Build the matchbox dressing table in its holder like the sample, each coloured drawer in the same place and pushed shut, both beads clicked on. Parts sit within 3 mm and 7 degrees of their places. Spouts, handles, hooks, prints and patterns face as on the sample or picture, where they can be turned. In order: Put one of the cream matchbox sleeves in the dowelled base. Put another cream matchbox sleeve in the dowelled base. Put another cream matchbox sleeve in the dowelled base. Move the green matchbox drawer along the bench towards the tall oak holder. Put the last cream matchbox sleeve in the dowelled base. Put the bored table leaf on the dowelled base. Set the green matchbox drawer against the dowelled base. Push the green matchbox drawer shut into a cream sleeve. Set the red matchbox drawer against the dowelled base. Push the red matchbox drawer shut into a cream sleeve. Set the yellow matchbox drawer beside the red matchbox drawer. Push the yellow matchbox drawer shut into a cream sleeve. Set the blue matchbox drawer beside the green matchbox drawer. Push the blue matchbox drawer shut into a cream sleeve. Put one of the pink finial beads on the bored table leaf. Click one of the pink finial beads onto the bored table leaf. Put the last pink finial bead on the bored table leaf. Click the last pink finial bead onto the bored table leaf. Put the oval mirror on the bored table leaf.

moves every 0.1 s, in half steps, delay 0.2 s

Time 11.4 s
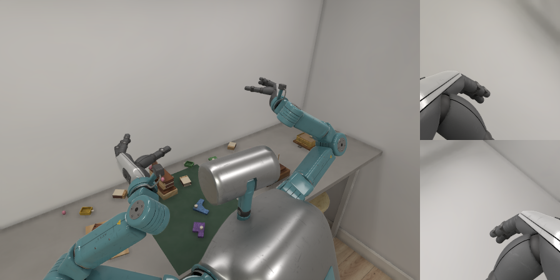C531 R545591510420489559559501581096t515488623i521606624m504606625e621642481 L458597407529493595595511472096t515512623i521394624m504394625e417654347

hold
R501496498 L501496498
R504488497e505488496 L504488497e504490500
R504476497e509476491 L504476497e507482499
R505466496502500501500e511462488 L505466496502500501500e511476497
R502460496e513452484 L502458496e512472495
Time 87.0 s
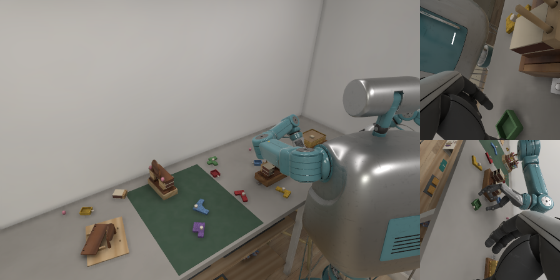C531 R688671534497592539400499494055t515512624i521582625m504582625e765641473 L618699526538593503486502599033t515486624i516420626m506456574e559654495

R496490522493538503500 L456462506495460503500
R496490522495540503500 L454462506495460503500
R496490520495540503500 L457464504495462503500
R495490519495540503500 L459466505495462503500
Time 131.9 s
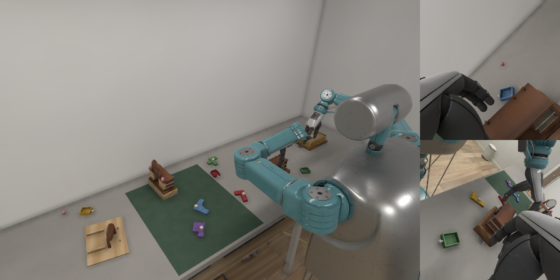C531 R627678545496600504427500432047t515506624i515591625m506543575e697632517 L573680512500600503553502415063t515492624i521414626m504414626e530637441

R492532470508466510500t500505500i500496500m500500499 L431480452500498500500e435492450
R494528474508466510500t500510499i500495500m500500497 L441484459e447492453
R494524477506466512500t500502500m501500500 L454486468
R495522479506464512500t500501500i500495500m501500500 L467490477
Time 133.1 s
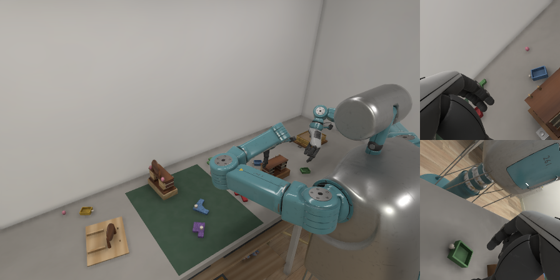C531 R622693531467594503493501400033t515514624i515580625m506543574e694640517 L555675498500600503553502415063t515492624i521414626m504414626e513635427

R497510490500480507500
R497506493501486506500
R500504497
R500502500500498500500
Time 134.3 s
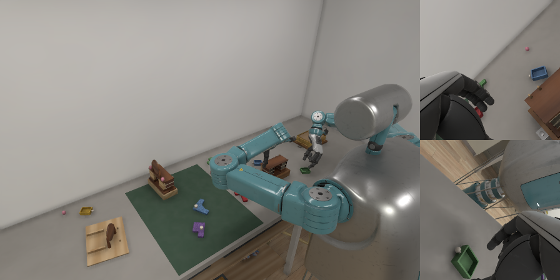C531 R624700527461592497509500400033t515514624i515580625m506543574e695643516 L555675499500600503553502415063t515492624i521414626m504414626e513635427

R504528498
R500526500
R500524500
R500514500
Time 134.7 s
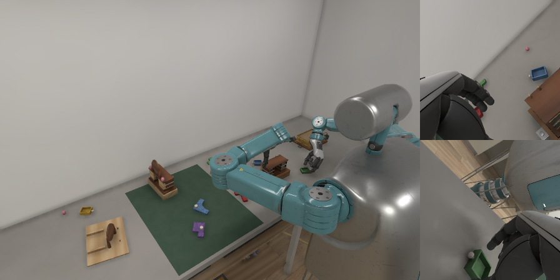C531 R625705527461592497509500400033t515514624i515580625m506543574e695644516 L555675499500600503553502415063t515492624i521414626m504414626e513635427

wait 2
Rt500503500i500497500
Rt500505500i500495500
hold
Rt500504500i500495500
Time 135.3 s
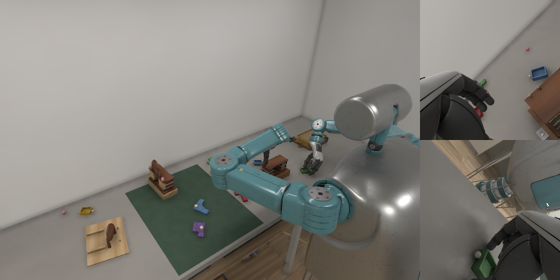C531 R625708527461592497509501400032t515515624i515579625m506543574e695646516 L555675499500600503553502415063t515492624i521414626m504414626e513635427

Rt500504500i500495500
hold
Rt500504500i500495500
Rt500504500i500495500
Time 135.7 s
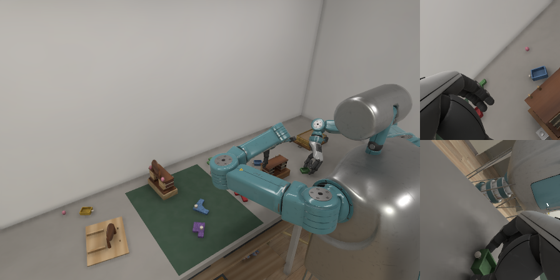C531 R625708527461592497509501400023t515520624i516572625m506543574e695646516 L555675499500600503553502415063t515492624i521414626m504414626e513635427

hold
Rt500501500i499500500
Rt500503499i500496499
Rt500507499i501492498m500500497
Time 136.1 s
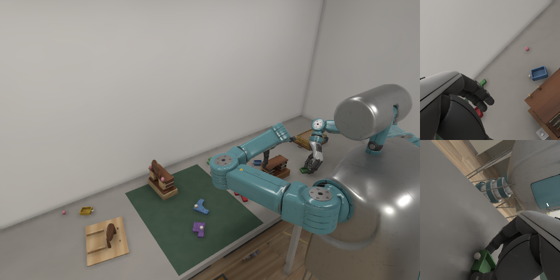C531 R625708527461592497509501400019t515522624i515569626m506543574e695646516 L555675499500600503553502415063t515492624i521414626m504414626e513635427

hold
Rt500507499m500500497
Rt500508499i500493499m500500497
Rm500500497
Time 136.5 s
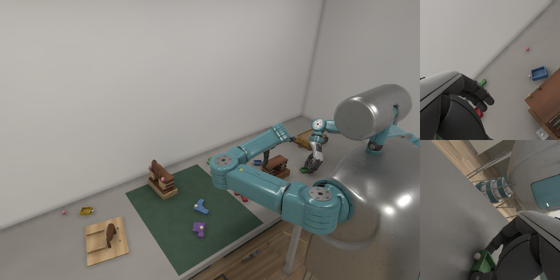C531 R625708527461592497509501400018t515523624i516568625m506544571e695646516 L555675499500600503553502415063t515492624i521414626m504414626e513635427

Rm500500497
hold
R500492500i501492498m500500497 L503500502500504500500t500495500i500504500m500506500
R500476500 L508500506502512501500t500489500i500510500m500511500
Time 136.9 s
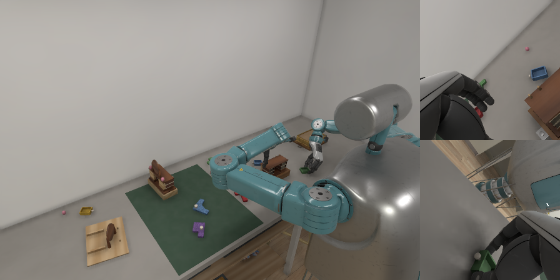C531 R625708527461592497509501400018t515524624i515568626m506544568e695646516 L555675499500600503553502415063t515492624i521414626m504414626e513635427

R496466495500506500500 L514502508503520502500t500488500i500511500m500512500
R488466486500516500500m500500497 L520504509505528503500t500489500i500511500m500513500
R481474479499526502500 L525504513508534503500t500490500i500513500m500513500
R474480472499534502500 L528504515508536503500t500491500i500513500m500513500
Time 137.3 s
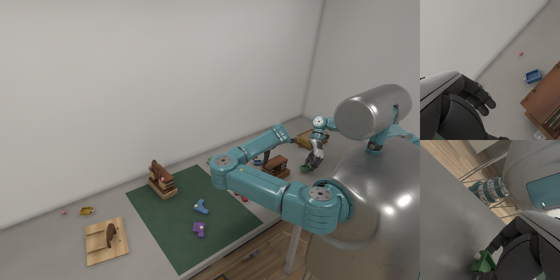C531 R624702526461592499504501400018t515523625i515568625m506544565e697644515 L557675500499600505542505409040t515481624i521425626m504426626e513636427

R471486468500538500500m500501499e527486490 L528506515508538503500t500490500i500514500
R468486465500540500500e526484491 L527506517509538501500t500489500i500507500m500507500
R467486467500540500500 L526504516509538501500t500499499i500503499m500502499
R467488467499540502500 L526504516509536501500t501495498i500506498m500505498
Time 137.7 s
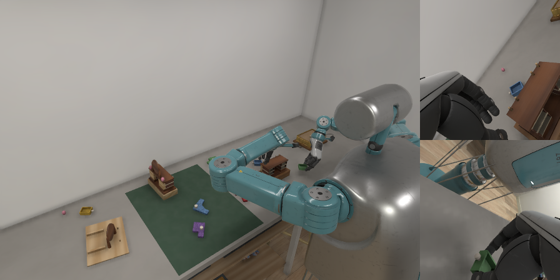C531 R618698520462592509478501402018t515523625i515568625m506544563e702641513 L563676504499599511516511402015t515470625i521440626m504439626e512637426

R467486467500540503500 L526502516508536499500t500497500i500502500m500501500e496502492
R468488465502542501500 L527504514508538499500t500495499i500503499m500502499e496502492
R468486465500542500500 L526504516508538499500t501492498i500504498m500502499e500502497
R468488465500540500500 L527508517508538499500t500500501i500499500m500499500
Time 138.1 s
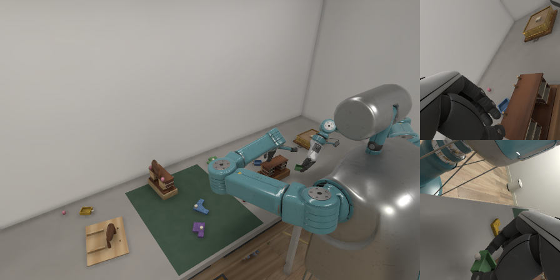C531 R612696514465592519454501411018t515523625i515568625m506545563e705640512 L568676507502599516493516402008t515466624i521443625m504442625e511638425

R467488467500540500500 L527506517508538499500t500499500i500500501m500500501
R467486467500540500500 L527506514507538497500t500496499i500502500m500501500
R466490471499538502500 L526504516507538497500t500501501i500498501m500500501
R467496481499534502500 L525504517508538496500m500499500
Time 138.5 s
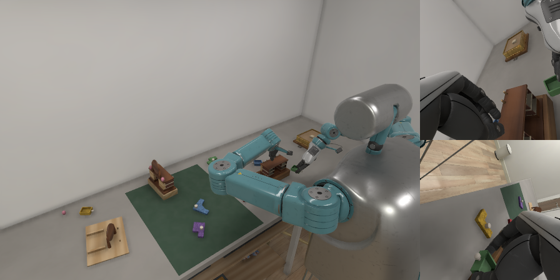C531 R606694508472592529431502428018t515523625i515568625m506545563e705639512 L574678510508598520466522408005t515463624i521443625m504442625e512639425

R468506497499526502500 L526504518508538496500
R472514515500514500500 L526504516508536496500t500502500
R481516521 L525504517508536496500
L525504517508538496500
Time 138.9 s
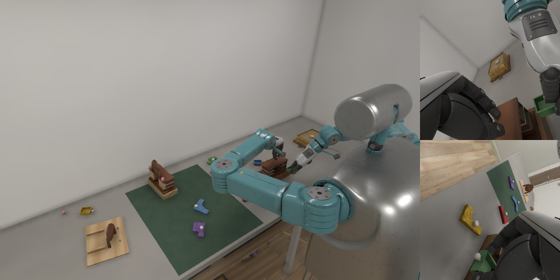C531 R599693505478592534417501444018t515523625i515568625m506545563e699641515 L580679514516596522444527422007t515464625i521442626m504442625e513640427

L525506517506538495500
L527506517506538495500
L526504516506536495500
L521504515503532495500
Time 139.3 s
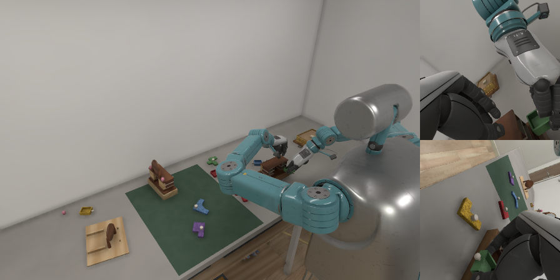C531 R597695507479592534417501445018t515523625i515568625m506545563e697642515 L585679517526594520427533440008t515465624i521442626m504442625e519644431

L516504512502524497500
L513502509502518497500
L508502506504512498500
hold
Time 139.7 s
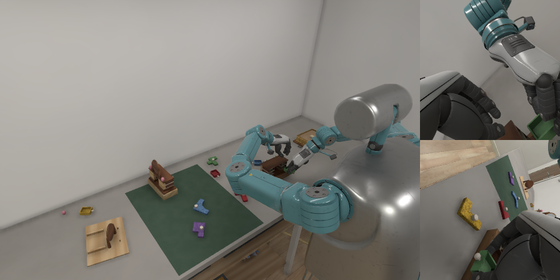C531 R598695507479592534417501445018t515523625i515568625m506545563e697642515 L590680520533593517417537457008t515465624i521442626m504442625e528649437

L500500500500502500500
hold
hold
R493502507t500509498i501491498 L498510499
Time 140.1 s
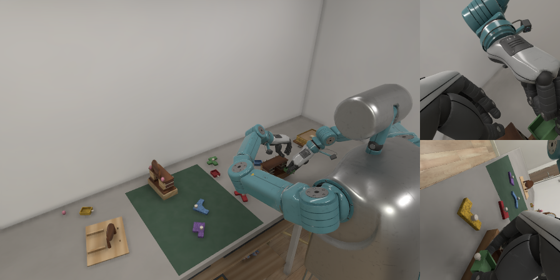C531 R598695507479592534417501445018t515523625i515568625m506545563e697642515 L590680520534592516416538461008t515465624i521442626m504442625e530650439

R488502511498500499500t500515496i502486496 L494520498499498502500
R487500508t501516496i503485496 L494522498e497502498
Rt501517496i503484496 L496516499e497500500
L500510500
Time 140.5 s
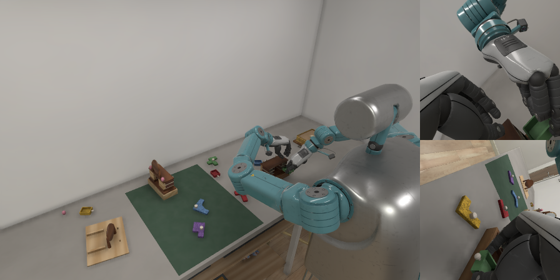C531 R596695509479592533417501445017t515524624i515568625m506545563e695643516 L590683520534593516416537461008t515465624i521442626m504442625e530651438

L500510500
hold
hold
Lt499503501
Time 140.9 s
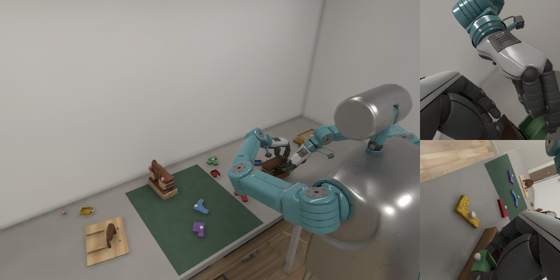C531 R596695509479592533417501445017t514524624i516568626m506545563e695643516 L589684520534593516416537461006t516462623i521442626m504442625e530651438

Lt499504502
hold
R500500503499502502500 Lt499505502
R502500504498504503500
R501500506498504503500 Lt499506501
R499502504498502503500 Lt499507501
R498502506499502502500
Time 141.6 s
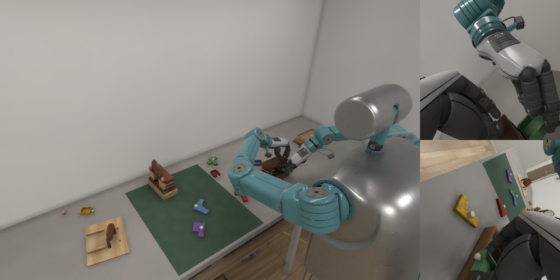C531 R596695509479592533416500446017t514524624i516568626m506545563e696643516 L589684520534593516416537460006t515462624i521442626m504442625e530651438

R495500507t502516496
R495500507 Lt499507502
R494500508 Lt499507502
Lt500508502
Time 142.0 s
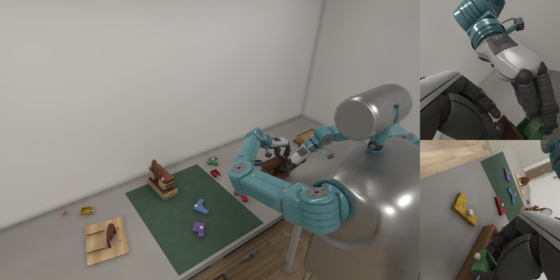C531 R595695510478592532415498447017t515524624i516568626m506545563e696643516 L590684520534593516416537461007t515463624i521442626m504442625e530651438

L500508500
hold
L500508500
hold
R498500506 Lt500509501
R495500511
R491500516
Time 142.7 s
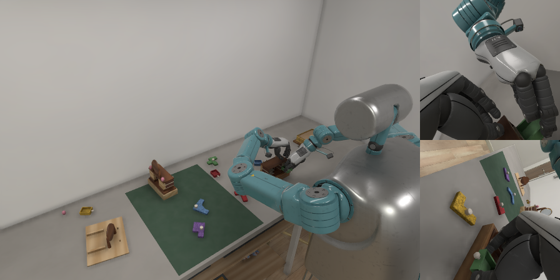C531 R595695510478592532415498447017t516524624i516568626m506545563e695643516 L590684520534593516416538461007t515464624i521442626m504442625e530651438

R489500519 Lt501508502
R488502521
hold
hold
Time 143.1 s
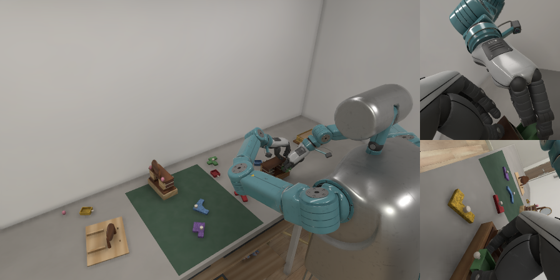C531 R594695512478592532415498447017t516525624i516568626m506545563e694643516 L590684520534593516416538461008t515465624i521442626m504442625e530651438

R498500506
hold
hold
Rt500508498i500491498
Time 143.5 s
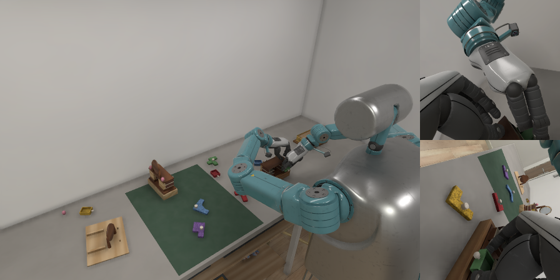C531 R593695513478592532415498447017t516525624i516568626m506545563e693643517 L590684520534593516416537461009t515465624i521442626m504442625e530651438

R500500503t499500500i500499500 Lt501507502
Rt500499500i500501500
R503502500t500498500i500502500
R509502491500496500500t500498500i500502500
R515502482501494498500t500497500i500502500
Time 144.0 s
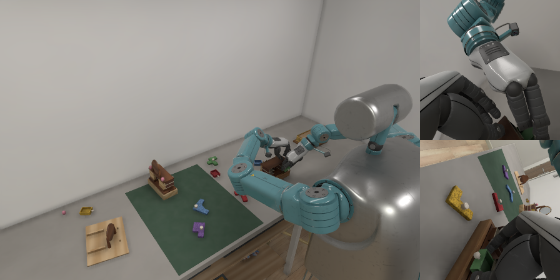C531 R593695513478592533415498447020t516523624i516570626m506545563e694643517 L590684520534593516416538461008t515465624i521442626m504442625e530651438

R520504475501492498500t500496500i500505500m500499504
R519504477501492498500t499497500m500498507 Lt500507502
R512502486m500498508
Ri499500499m500500506
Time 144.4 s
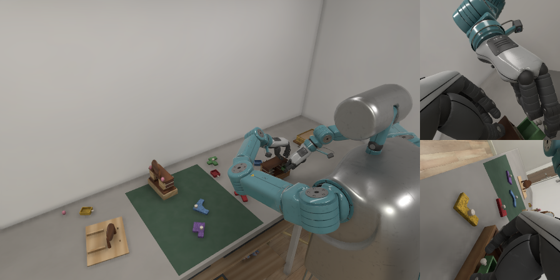C531 R596695509477592532418499443024t516520624i516574626m506544565e696643516 L590684520534593516416538461008t515465625i521442626m504442625e530651438

Rm500501505
hold
R500500500 Lt500507501
R499500502t500506500i500495500m500500501
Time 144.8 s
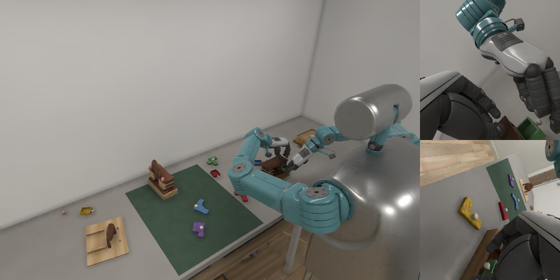C531 R597696508477592532418500442026t516519624i515575625m506543573e697643515 L590684520534593516416537461008t515465625i521442626m504442625e530651438

R496500502500502500500t500511500i500490500
R495500504t499512500i500489500
R496500502500504500500t500501500i500497500
R496500502t500504499i501496499m500500499
R495500504497504500500t500501500i500499500m500500501
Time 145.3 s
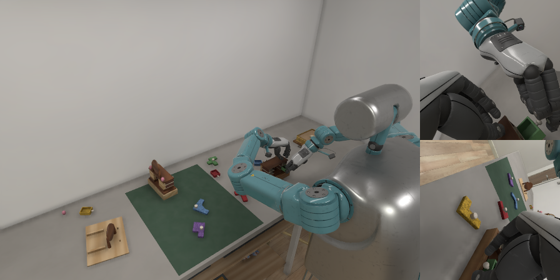C531 R597696509477592532418500443013t515527624i515567625m506543574e697643515 L590684520534593516416537461008t515465625i521442626m504442625e530651438

R494500505t500504500i500497500
R495500507500500500500m500500501 Lt499507501
R494500508501496498500t500501500i499500500
R495500511501496498500t501506498i501494498m500500498
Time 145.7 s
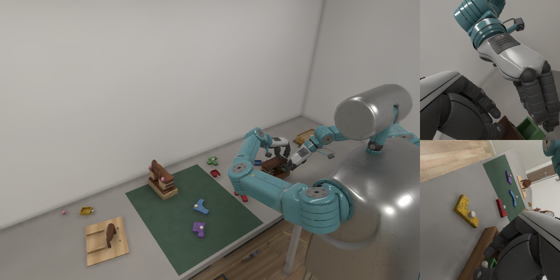C531 R596695509478592532416499445009t515530624i516564625m506543574e696643516 L590684520534593516416537461008t515465625i521442626m504442625e530651438

R494502513502496501500t501512497i502489497m500500497
R491502516t500515496i502486496m500500497
R489500519502498501500t499513496m500500497e487492505
R484500523m500500497
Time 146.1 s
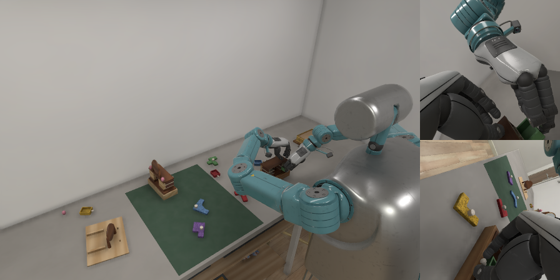C531 R595696510478592532418500443004t518533624i516560624m506543573e695643516 L590684520534593516416537461008t515465624i521442626m504442625e530651438

R485500521m500500497
R487500518m500500497 Lt500506501
R488500516 Lt501506502
R488500516t500512496i501493498m500500497
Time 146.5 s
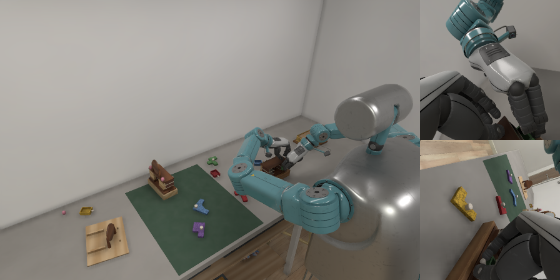C531 R593696514477592532418500442003t517533624i517557623m507543569e692642517 L590684520534593516416537461009t515465624i521442626m504442625e530651438

R491500513i501494498m500500497
Rt500511496m500500497
Ri500495498m500500497
Rt499510497m500501498
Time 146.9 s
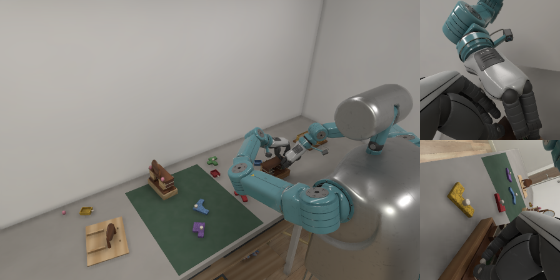C531 R592695515477592532418500442003t517533624i517557624m507543566e691642517 L590684520534593516416537461008t515465625i521442626m504442625e530651438

Rt499512496i500494498
R497500505t500510497i501495498 Lt501506501
R502500497t500503499i500498499 L500508500
R510500485t500499500i500501500m500499501 L500506500
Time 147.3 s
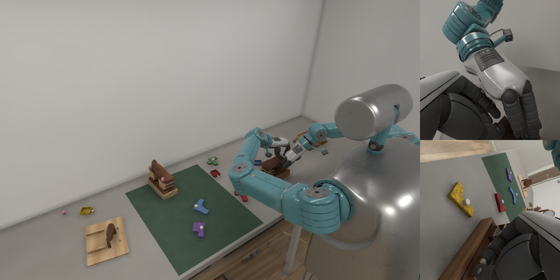C531 R592695515477592532418500442003t517533624i517557623m507544563e691642518 L590684520534593516416537461008t515465625i521442626m504442625e530651438

R516500477t500498500i500501500 L500500500
R517500475t500497500i500502500 L501494498
R510500485t499496500i499504501m500500502 L500486500
Rt499497501i499505502m500500507 L500482500
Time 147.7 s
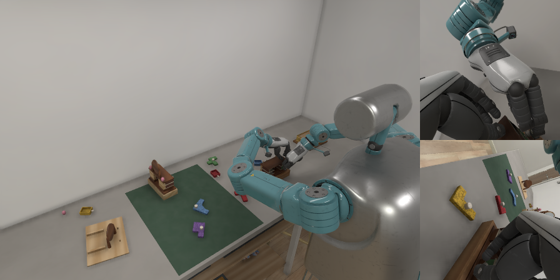C531 R594695512477592532418500442004t517532624i517558623m507543564e694642517 L590684520534593516416537460010t516467625i521442626m504442625e530650438

Ri499505502 L500486500t499497499
Rt499499501i499504501m500500504 Lt499495499
R500502500m500500502
Rt499500500m500500502
